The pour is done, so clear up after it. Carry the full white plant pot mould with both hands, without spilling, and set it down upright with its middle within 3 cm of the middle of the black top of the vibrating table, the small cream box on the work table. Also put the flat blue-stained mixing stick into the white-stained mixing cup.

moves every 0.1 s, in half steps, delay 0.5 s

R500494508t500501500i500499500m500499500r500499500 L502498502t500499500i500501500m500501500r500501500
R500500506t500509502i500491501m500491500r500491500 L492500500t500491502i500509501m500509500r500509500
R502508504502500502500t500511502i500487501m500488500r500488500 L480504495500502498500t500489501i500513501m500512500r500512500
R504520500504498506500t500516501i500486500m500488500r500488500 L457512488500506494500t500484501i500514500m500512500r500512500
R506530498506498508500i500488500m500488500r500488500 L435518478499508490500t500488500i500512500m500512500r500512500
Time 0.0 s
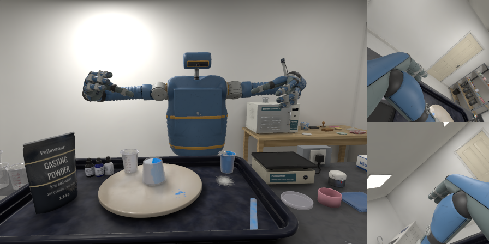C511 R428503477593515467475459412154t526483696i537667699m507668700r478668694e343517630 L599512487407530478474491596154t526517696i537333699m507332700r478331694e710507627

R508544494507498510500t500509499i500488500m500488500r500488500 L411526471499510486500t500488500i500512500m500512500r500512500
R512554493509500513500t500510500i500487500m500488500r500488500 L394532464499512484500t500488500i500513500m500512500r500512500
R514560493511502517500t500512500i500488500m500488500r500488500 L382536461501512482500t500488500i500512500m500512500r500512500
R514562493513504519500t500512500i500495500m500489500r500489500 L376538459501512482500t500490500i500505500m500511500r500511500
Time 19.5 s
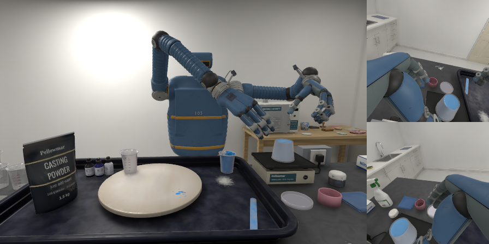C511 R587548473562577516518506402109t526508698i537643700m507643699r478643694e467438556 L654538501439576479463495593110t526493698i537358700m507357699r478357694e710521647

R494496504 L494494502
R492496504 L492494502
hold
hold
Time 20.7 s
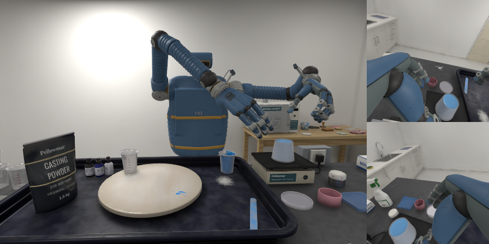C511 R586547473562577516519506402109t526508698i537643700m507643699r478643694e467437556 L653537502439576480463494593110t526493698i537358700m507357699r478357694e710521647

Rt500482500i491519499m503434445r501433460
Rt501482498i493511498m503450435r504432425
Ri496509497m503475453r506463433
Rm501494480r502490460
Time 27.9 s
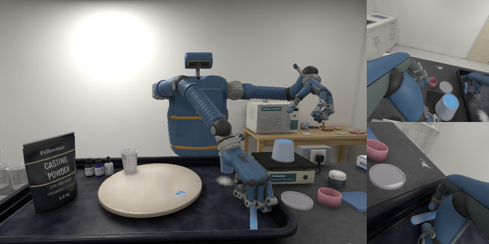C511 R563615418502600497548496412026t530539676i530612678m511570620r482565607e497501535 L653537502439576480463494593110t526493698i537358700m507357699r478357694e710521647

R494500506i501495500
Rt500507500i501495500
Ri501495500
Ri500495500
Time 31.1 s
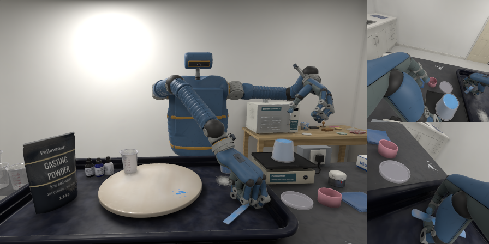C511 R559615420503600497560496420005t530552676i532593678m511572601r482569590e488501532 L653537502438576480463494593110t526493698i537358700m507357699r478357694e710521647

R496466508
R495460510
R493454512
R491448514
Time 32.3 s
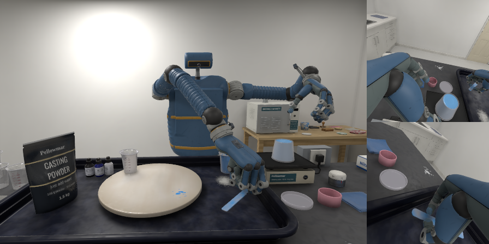C511 R558601422503600496560495420005t529552676i532593679m511572601r482569590e486486534 L653537502438576480463494593110t526493698i537358700m507357699r478357694e710521647

hold
R488486507
R477472511500502498500
R461452516498508492500
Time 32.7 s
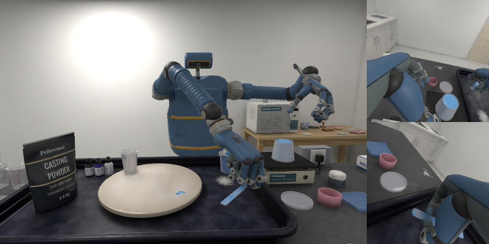C511 R557598423503600497560496420005t529552676i532593679m511572601r482569590e485482535 L653537502439576480463494593110t526493698i537358700m507357699r478357694e710521647

R447436521499516484500
R430424528501522474500
R420416532504528468500
R412412535506532466500
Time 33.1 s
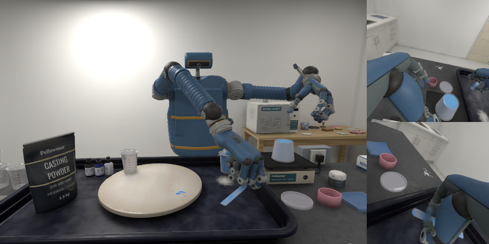C511 R557598423502600497560496420005t529552676i532593679m511572601r482569590e485482535 L653537502439576480463494593110t526493698i537358700m507357699r478357694e710521647

R410414537506532464500
R406418539506532464500 L498496502
R404422541506532464500
R400426540506532464500
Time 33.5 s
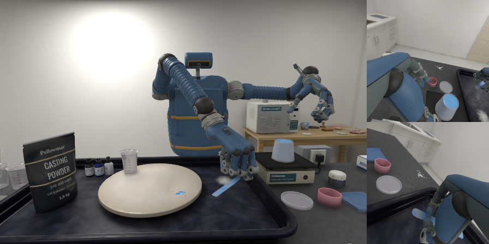C511 R551589426509599495554490416005t529552676i532593679m511572601r482569590e476469537 L653537502438576480464494593110t526493698i537358700m507357699r478357694e710521647

R397430542508532464500
R395434544508532466500
R393438546506530464500
R393444546506530466500
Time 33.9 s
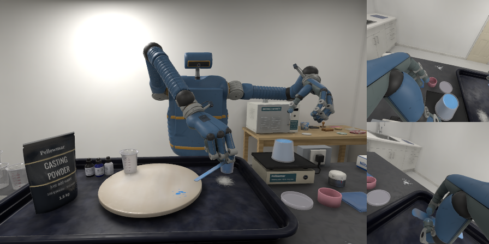C511 R537575432528596491534481408005t529552676i532593679m511572601r482569590e455455542 L653537502438576480464494593110t526493698i537358700m507357699r478357694e710521647

R389450548506530464500
R389454548506532464500
R387458550504532464500
R387464550504532464500
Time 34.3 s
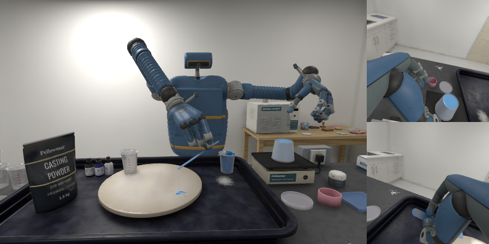C511 R522563438544588484511477403005t529552676i532593679m511572601r482569590e431448550 L653537502438576480464494593110t526493698i537358700m507357699r478357694e710521647

R385468550504532464500
R385472550504530464500
R385476552504530464500
R383480552504532464500e385568578
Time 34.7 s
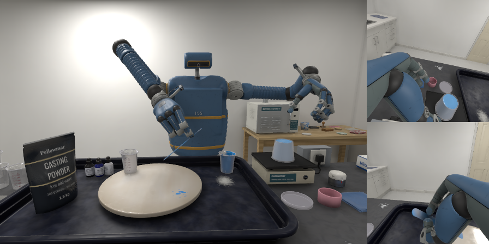C511 R505553445557578475488478403005t529552676i532593679m511572601r482569590e407448560 L653537502438576480463495593110t526493698i537358700m507357699r478357694e710521647

R383484554504532464500e391574582
R383486552504532464500
R385486552502532464500
R387486552502532464500
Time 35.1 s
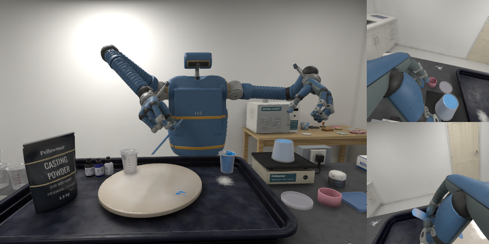C511 R488547453566566463465483408005t529552676i532593679m511572601r482569590e386454572 L653537502438576480463495593110t526493698i537358700m507357699r478357694e710521647

R387486552502532466500
R395486548502526472500
R406486541501520478500
R424488532
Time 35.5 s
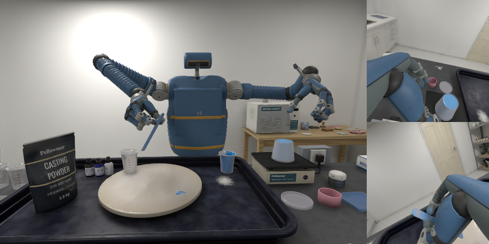C511 R469543461570552451446493416005t529552676i532593679m511572601r482569590e367465587 L653537502438576480463495593110t526493698i537358700m507357699r478357694e710521647

R441490523
R463494514
hold
hold
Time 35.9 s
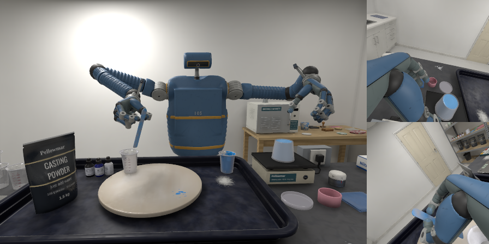C511 R451540469568539438431504427005t529552676i532593679m511572601r482569590e353479604 L653537502438576480463495593110t526493698i537358700m507357699r478357694e710521647

hold
hold
hold
R489502513498500496500e493530510
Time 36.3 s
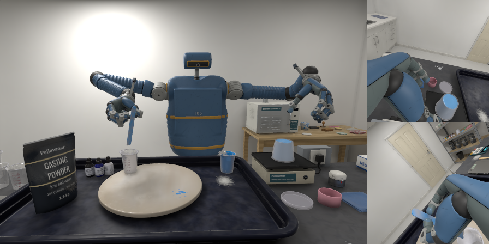C511 R441538473567536435429509431005t529552676i532593679m511572601r482569590e347489616 L653537502438576480463495593110t526493698i537358700m507357699r478357694e710521647

R483508521e480570531
R472520532496502492500e473622553
R468528538495502490500e478654567
R468552538493502486500e488654563
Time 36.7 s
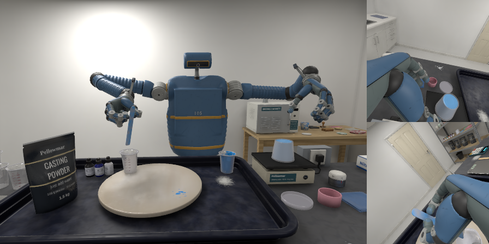C511 R440538473567536435428509431005t529552676i532593679m511572601r482569590e346490617 L653537502439576480463494593110t526493698i537358700m507357699r478357694e711520647

R472578530491500483500e497612550
R477598523489500481500e500552528
R481606519489500481500
R483596517491502483500e499462478
